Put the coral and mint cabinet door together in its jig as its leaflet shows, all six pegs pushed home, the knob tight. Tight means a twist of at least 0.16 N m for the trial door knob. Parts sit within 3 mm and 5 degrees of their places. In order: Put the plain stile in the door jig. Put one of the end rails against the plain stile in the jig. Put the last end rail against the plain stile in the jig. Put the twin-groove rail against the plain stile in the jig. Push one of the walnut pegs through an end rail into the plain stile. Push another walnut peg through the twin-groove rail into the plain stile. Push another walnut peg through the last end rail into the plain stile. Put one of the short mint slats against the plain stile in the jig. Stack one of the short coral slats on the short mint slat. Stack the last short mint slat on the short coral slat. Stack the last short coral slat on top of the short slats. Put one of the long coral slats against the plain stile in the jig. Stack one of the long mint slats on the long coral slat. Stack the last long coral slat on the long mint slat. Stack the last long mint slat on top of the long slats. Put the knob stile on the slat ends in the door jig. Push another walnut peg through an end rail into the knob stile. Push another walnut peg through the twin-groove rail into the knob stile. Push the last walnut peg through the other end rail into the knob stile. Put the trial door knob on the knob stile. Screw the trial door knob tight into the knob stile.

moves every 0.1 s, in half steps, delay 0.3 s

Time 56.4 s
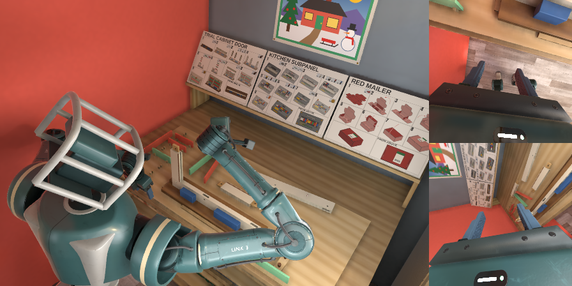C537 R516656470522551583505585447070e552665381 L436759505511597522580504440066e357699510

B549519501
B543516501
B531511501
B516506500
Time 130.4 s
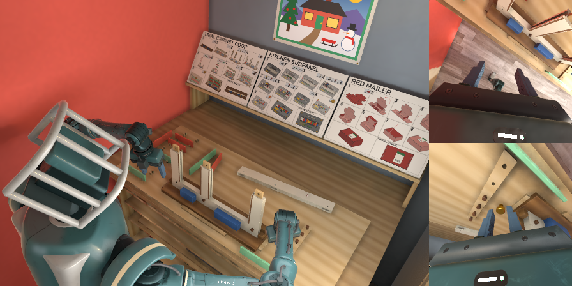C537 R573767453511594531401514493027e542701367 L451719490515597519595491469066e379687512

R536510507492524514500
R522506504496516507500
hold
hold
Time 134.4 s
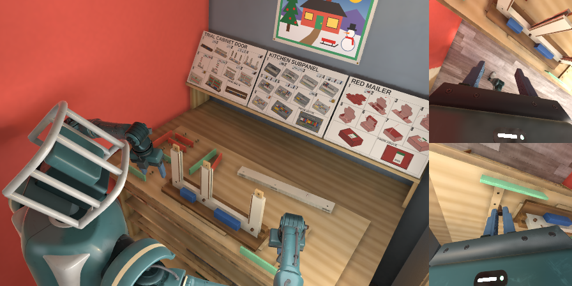C537 R568758435504597524401500517011e542696351 L451719489515597519595491469066e379687512

B500504500
B500511499
B501518499
B501524499
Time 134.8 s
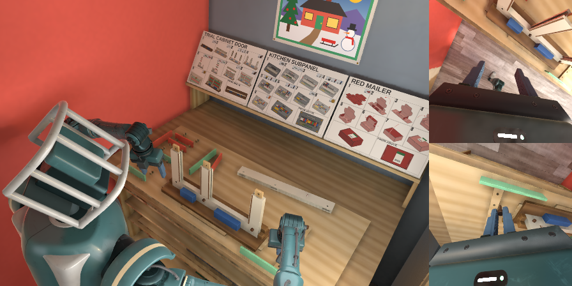C537 R567758435504597524401500517011e542696351 L451719490515597519595491469066e378687513

B501529499
B502532498
R500498500 B502533498
B502533499
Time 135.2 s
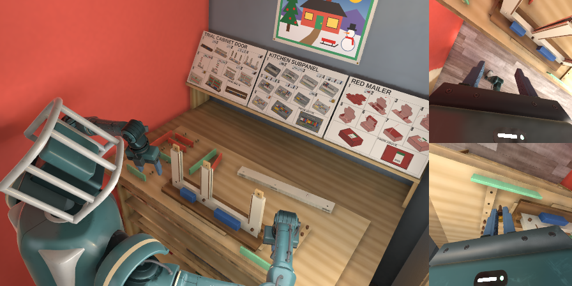C537 R560759441504597524401500517011e535696357 L444719496515597519595491469066e372687519

B501531499
B501527499
B501521499
B501514499
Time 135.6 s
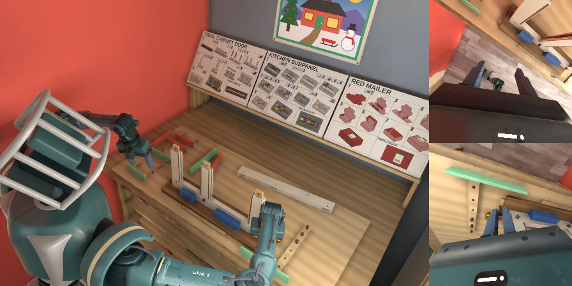C537 R551758449504597524402500517011e524696366 L435719505515597519595491469066e362687529

B500507500
hold
hold
hold
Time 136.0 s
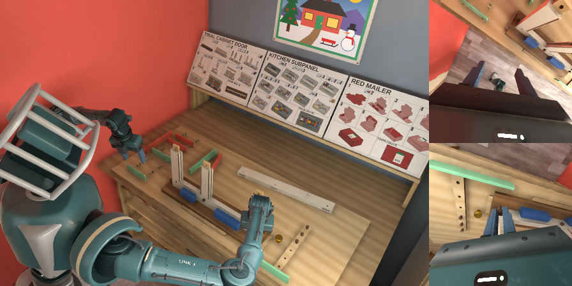C537 R545758454504597524402500518011e519696370 L429719510516597519594491468066e357687533

hold
hold
R483490507504488493500
R466482515506476487500
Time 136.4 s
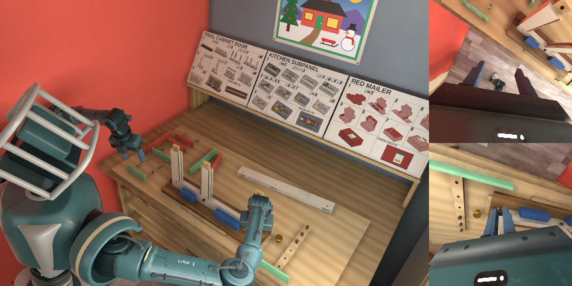C537 R545758454504597524402500518011e519696370 L429719510515597519595491469066e357687533

R457476518507472483500
R456474520508470481500
R456476522508468480500
R453478523508468480500
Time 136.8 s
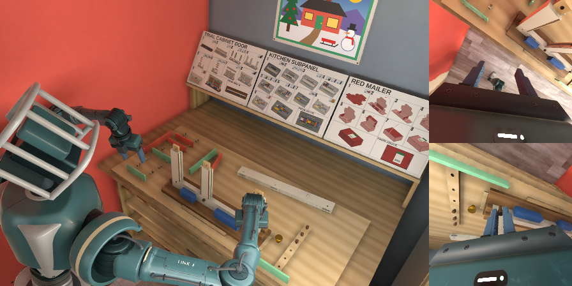C537 R539755457508596528400507504011e519695368 L429719510515597519595491469066e357687533

R453480523506470479500
R453480525506470479500
R453484525504470478500
R453484525504470478500
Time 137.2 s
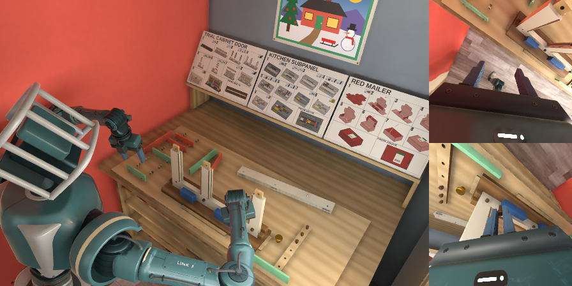C537 R530750462516592536404523482011e519695367 L429719510515597519595491469066e357687533

R452486527505470476500
R452488527503472476500e504498522
R451490529503472476500e504498528
R453490530504472474500e502500534
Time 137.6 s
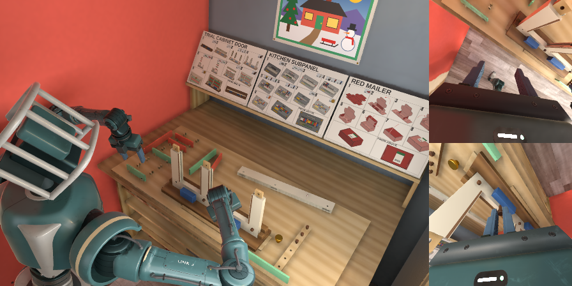C537 R518746468523587544418542461011e519695370 L429719510515597519595491469066e357687533

R453494530502472473500e503502539
R453496532502474473500
R455498532500474473500
R455498532500474473500
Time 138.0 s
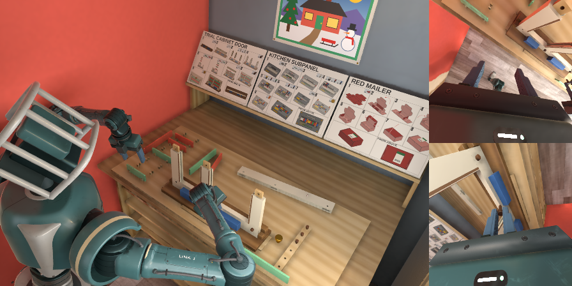C537 R508745475530581550438557446011e520695377 L429719510515597519595491469066e357687533

R455500532500476473500
R457504533498476472500
R456506535499476470500
R458506535499476470500
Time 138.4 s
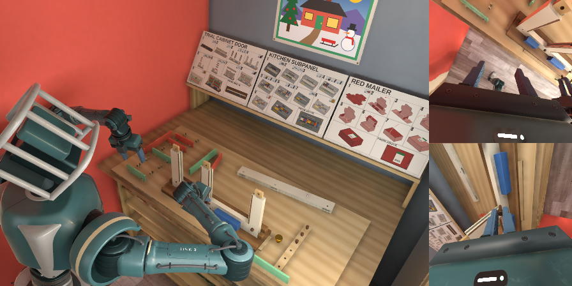C537 R499745481535575555458566437011e520696388 L429719510515597519595491469066e357687533

R457508537499478470500
R460510536497480470500
R460514536497480468500
R459514538497478468500
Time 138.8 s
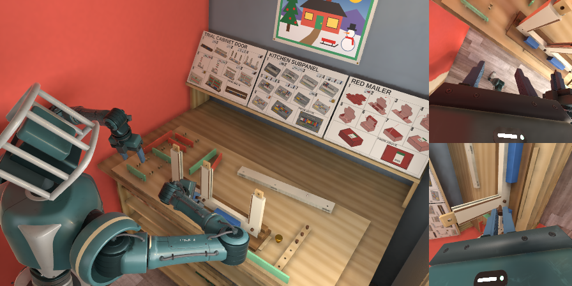C537 R490746489541568561486571431011e517698401 L429719510515597519595491469066e357687533

R464516537495480469500e473500563
R464518537495482469500e468500564
R464520537495482467500e464502562
R466524538493482467500
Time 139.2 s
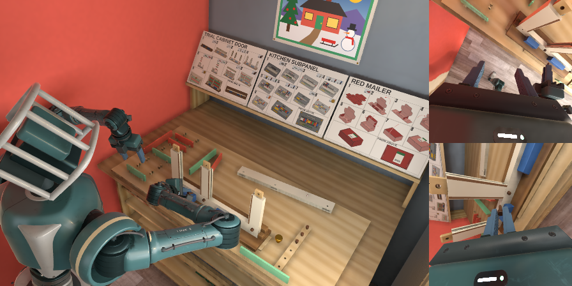C537 R481750498548559565516567428011e512700415 L429719510515597519595491469066e357687533

R468524538493484467500
R469524539493484469500
R469524539491484466500
R471526539491486466500
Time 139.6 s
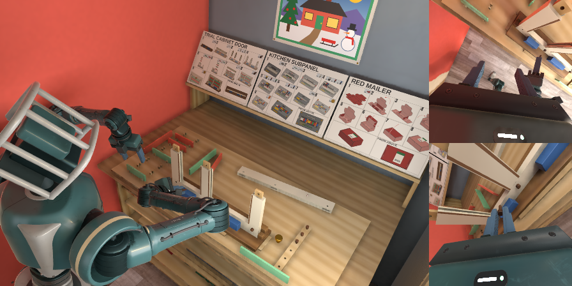C537 R474755507553549569541556428011e504701428 L429719510515597519595491469066e357687533

R473530540491486466500
R476530539491486466500
R476530539491488466500
R478532539491490466500
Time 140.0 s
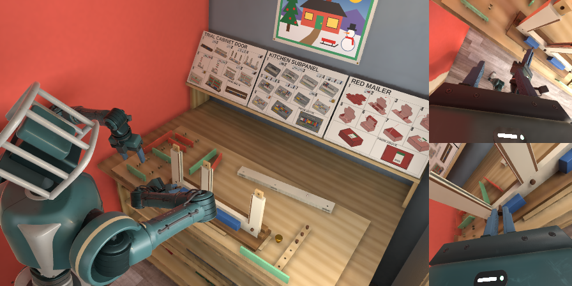C537 R469760515556541571559541430011e494703439 L429719510515597519595491469066e357687533

R482532540491490466500
R485532542490490465500
R488530540491492468500e452538513
R490526533492494472500e461542505
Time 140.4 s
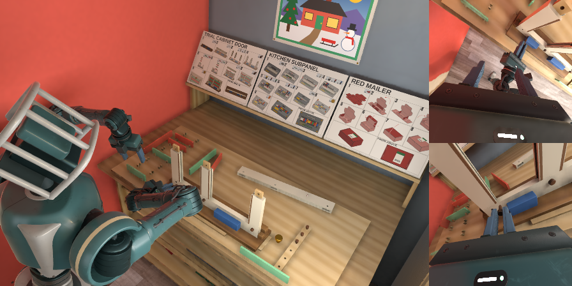C537 R464766523560531574572519433011e482707446 L429719510515597519595491469066e357687533

R497516518494496484500e479528500
R498506506
hold
hold
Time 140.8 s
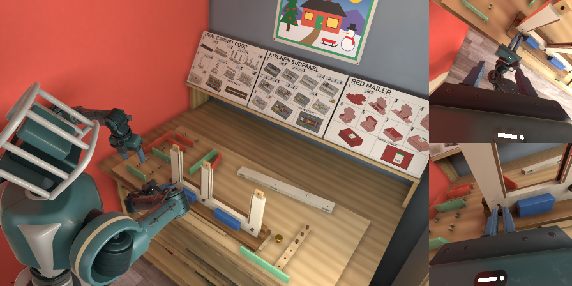C537 R463771530562524575577500436011e473714449 L429719510515597519595491469066e357687533

R503500505502498501500
R505500510e504510495
R507500511e505514491
R506500508e504512493
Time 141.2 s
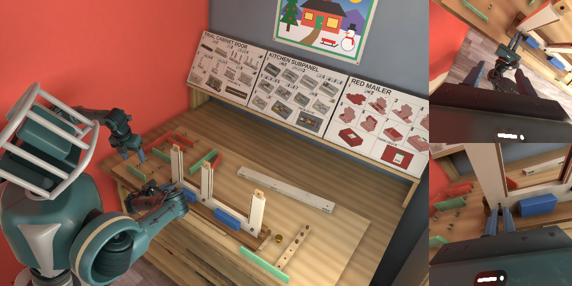C537 R463771531561523575577500437011e474715448 L429719510515597519594491469066e357687533

Re503506497
hold
R500500500
hold
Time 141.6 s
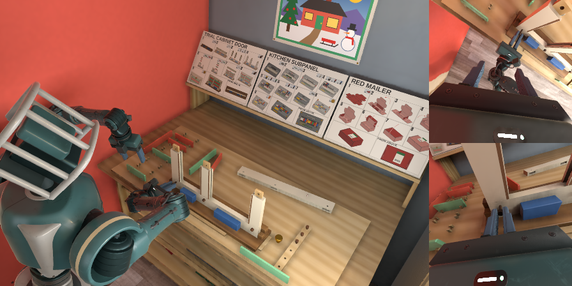C537 R464771532561523576578501437011e474717447 L429719510515597519595491469066e357687533

R502500501
R505500506
R509500511
R511500514
R511500514e499510496
R509500511e502514492
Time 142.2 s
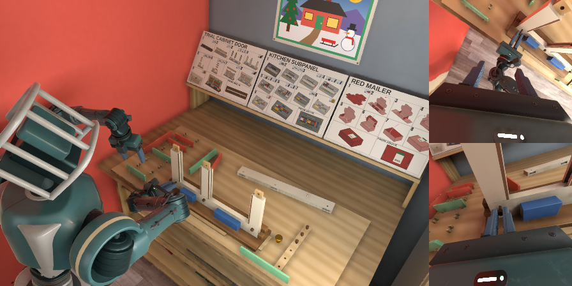C537 R465771533561523576578501437011e474717447 L429719510515597519595491469066e357687533

R508500509e502512494
hold
hold
hold
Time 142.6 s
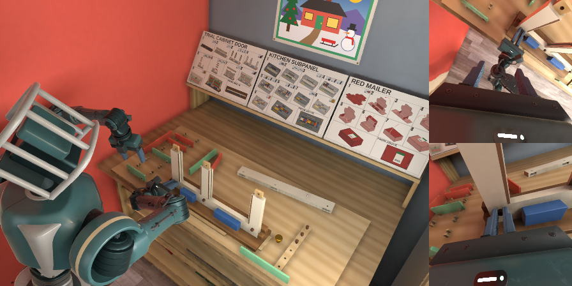C537 R466772535561523576578501437011e474719446 L429719510515597519594491469066e357687533

R503500503
R502500501501500498513
hold
hold
R499500502
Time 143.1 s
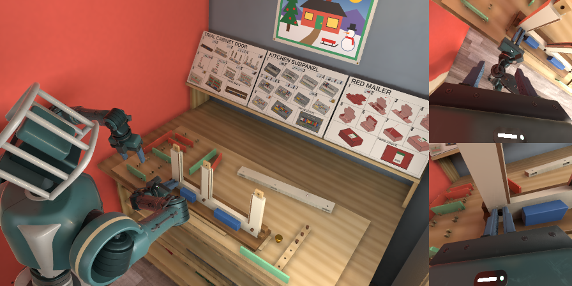C537 R466772535561523576578500437014e474719446 L429719510515597519595491469066e357687533

R498500499
R489498488
R477496472
R467484459
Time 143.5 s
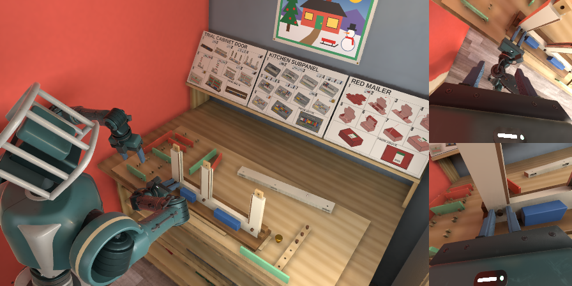C537 R467772535562523576578500437024e474719446 L429719510515597519595491469066e357687533

R466476454
R480482471
hold
R500498500
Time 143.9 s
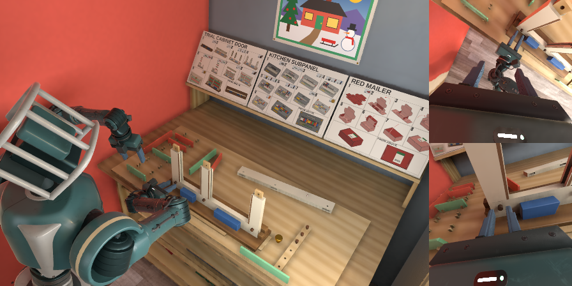C537 R461769529561523576578500437024e477719445 L429719510515597519594491469066e357687533

hold
B500499500
B499495500
B499487500
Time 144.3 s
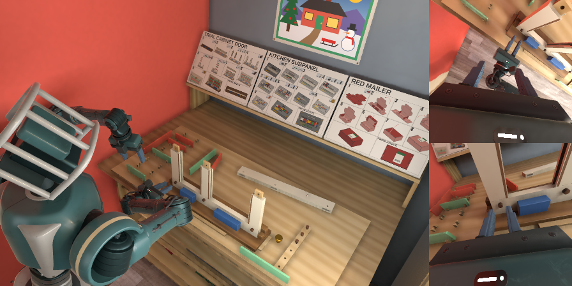C537 R459768526561523576578500437024e477718445 L429719510515597519595491469066e357687533

B498479501
B497473501
B497473501
B497476501
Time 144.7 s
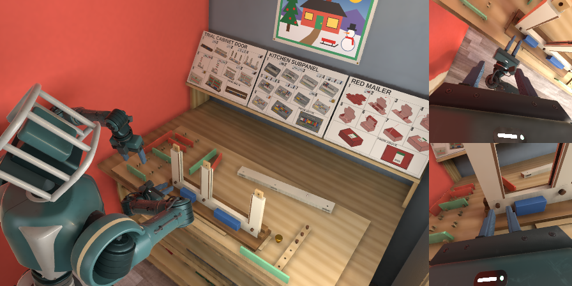C537 R464768522561523576578500437024e480718441 L433719506515597519595491469066e360687530

B498483501
B499492500
hold
hold
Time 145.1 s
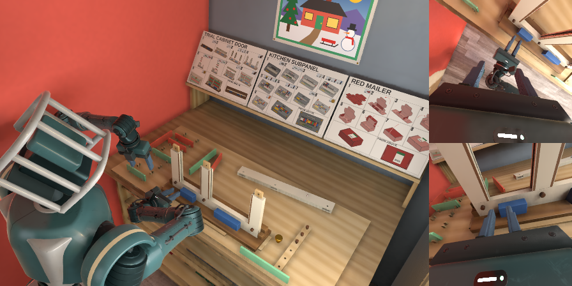C537 R470768515561523576578500437024e488718434 L439719499515597519595491469066e367687522

hold
hold
hold
hold
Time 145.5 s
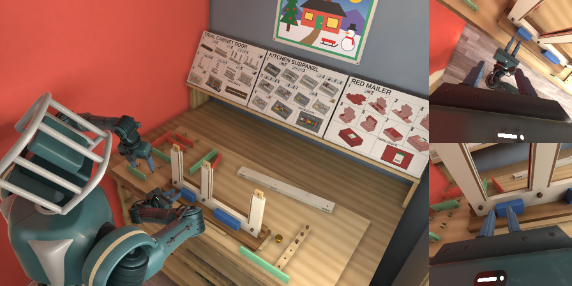C537 R470768515561523576578500437024e488718434 L439719499515597519595491469066e367687522

L491518524496488499460
L484536547492474500500
L477548562490466499500
L476550566490464499500
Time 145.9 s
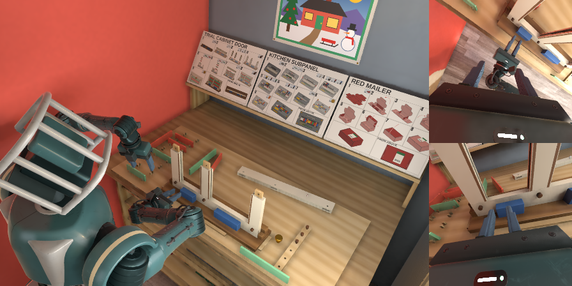C537 R470768515561523576578500437024e488718434 L439720501515597519596491472063e366688522

L476550566490464499500
L475550568490464499500
L476550566492464500500
L478552566492464500500
